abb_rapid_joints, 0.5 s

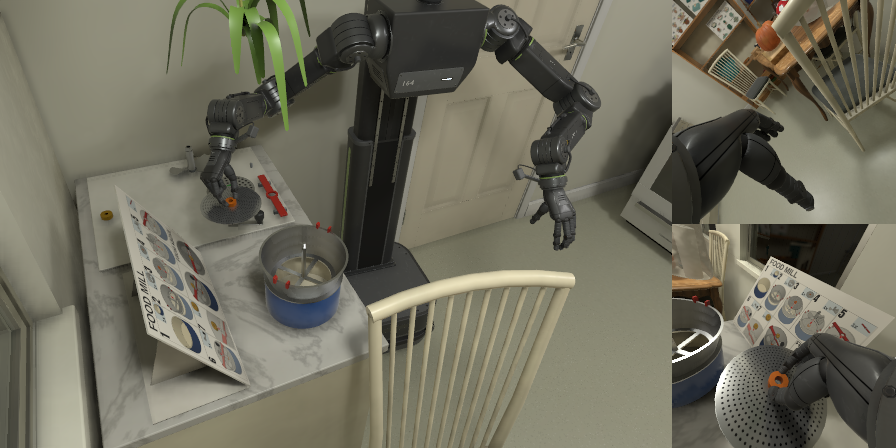R joints -38 28 63 116 56 -67 29, 271 -573 190, 33 25 -91, 60 -80 0, 10, tips 13 23 104, 13 54 105, 5 38 53, -9 36 47, -18 35 42. L joints 48 44 -66 107 28 -72 62, 533 159 133, 0 0 -100, -100 0 0, 81, tips 13 10 103, 18 -89 104, 3 -89 105, -11 -90 102, -24 -88 86. Torso joints 813. Base. Camera 1179 -667 898, -70 28 -65, 33 94 6
T_ROB_R: MoveAbsJ [-38.3,28.1,63.1,116.0,56.1,-67.3,29.2], vmax, fine, tool0;
T_ROB_R: g_MoveTo 10.4;
T_ROB_R: Set_thumb [13.2,22.9,104.0];
T_ROB_R: Set_index [13.1,53.9,105.3];
T_ROB_R: Set_middle [5.5,37.9,52.9];
T_ROB_R: Set_ring [-8.6,35.7,46.6];
T_ROB_R: Set_little [-18.4,35.0,42.4];
T_ROB_L: MoveAbsJ [47.6,43.7,-66.5,107.3,27.6,-71.7,61.9], vmax, fine, tool0;
T_ROB_L: g_MoveTo 80.6;
T_ROB_L: Set_thumb [12.6,10.3,103.3];
T_ROB_L: Set_index [17.8,-89.0,104.3];
T_ROB_L: Set_middle [3.3,-89.5,105.3];
T_ROB_L: Set_ring [-10.6,-90.1,102.1];
T_ROB_L: Set_little [-23.7,-87.8,85.8];
Set_torso [813.3];
Set_base [0.0,0.0,0.0];

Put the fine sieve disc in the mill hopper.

T_ROB_R: MoveAbsJ [-33.9,46.5,50.4,112.9,68.4,-66.3,25.3], vmax, fine, tool0;
T_ROB_R: g_MoveTo 0.0;
T_ROB_R: Set_thumb [15.5,40.3,98.2];
T_ROB_R: Set_index [15.6,37.5,99.3];
T_ROB_R: Set_middle [5.5,37.9,52.8];
T_ROB_R: Set_ring [-8.9,35.5,46.7];
T_ROB_R: Set_little [-18.0,35.0,42.4];
